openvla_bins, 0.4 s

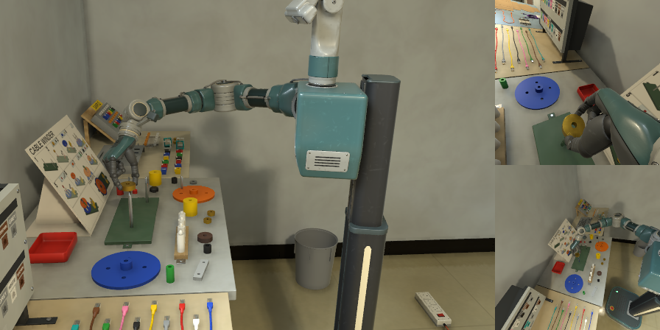R -348 53 1307, 23 97 9, -64 22 -73, 23, tips 15 20 124, 16 70 125, 6 45 63, -10 43 56, -22 42 51. Base. Camera 1456, 3 -95 -32

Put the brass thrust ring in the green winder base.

130 134 133 128 128 128 21 129 129 128 128 128 128 128 128 128 128 128 128 128 128 128 128 128 128
